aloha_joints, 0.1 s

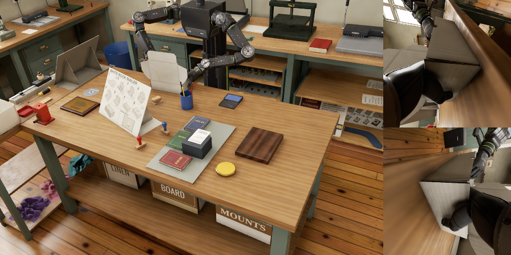R joints 95 34 -136 103 -28 -10 62, 522 -70 26, 65 9 -75, -18 98 -4, 5, tips 7 26 103, 17 44 104, 3 44 105, -11 48 101, -23 44 91. L joints 18 56 -52 121 7 -30 2, 472 154 28, 64 9 -76, -38 90 -22, 4, tips 7 -25 103, 18 -40 104, 3 -44 106, -11 -48 103, -23 -51 93. Torso joints 771. Base. Camera 2040 1519 1155, -62 -53 -58, -61 79 -7
[0.316, 0.985, -0.915, 2.113, 0.130, -0.529, 0.039, 0.05, 0.007, -0.025, 0.103, 0.018, -0.040, 0.104, 0.003, -0.044, 0.106, -0.011, -0.048, 0.103, -0.023, -0.051, 0.093, 1.656, 0.588, -2.378, 1.797, -0.485, -0.177, 1.081, 0.06, 0.007, 0.026, 0.103, 0.017, 0.044, 0.104, 0.003, 0.044, 0.105, -0.011, 0.048, 0.101, -0.023, 0.044, 0.091, 0.771, 0.000, 0.000, 0.000]

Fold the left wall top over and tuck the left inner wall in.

[0.237, 0.956, -0.872, 2.047, 0.017, -0.432, 0.069, 0.00, 0.014, -0.040, 0.099, 0.017, -0.036, 0.101, 0.003, -0.037, 0.103, -0.011, -0.045, 0.102, -0.023, -0.046, 0.092, 1.627, 0.609, -2.352, 1.793, -0.518, -0.178, 1.067, 0.00, 0.006, 0.037, 0.100, 0.017, 0.037, 0.101, 0.004, 0.038, 0.103, -0.011, 0.047, 0.101, -0.023, 0.044, 0.091, 0.769, 0.000, 0.000, 0.000]
